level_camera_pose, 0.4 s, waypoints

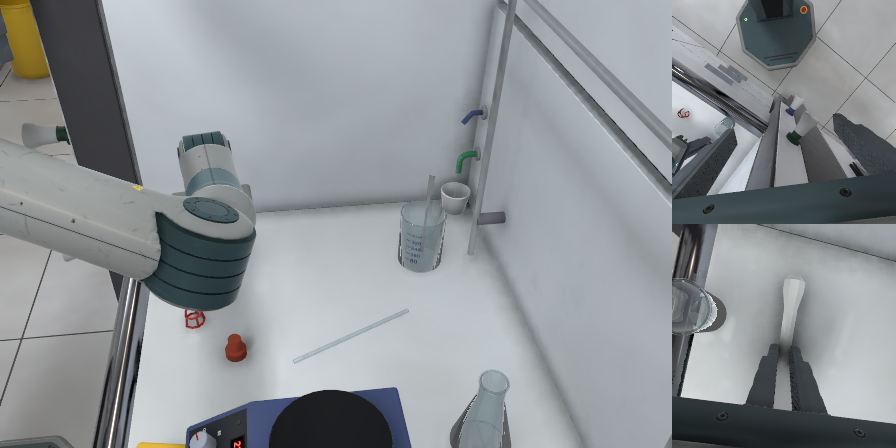R -209 787 895, -5 98 22, 98 0 21, 15. L -558 415 981, 0 100 0, -79 0 62, 128. Camera 813, 0 62 78, 100 0 0
R448697474495598522598500521015 L360604495500600500421500562128

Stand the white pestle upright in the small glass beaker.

R445683473499600497598500483000
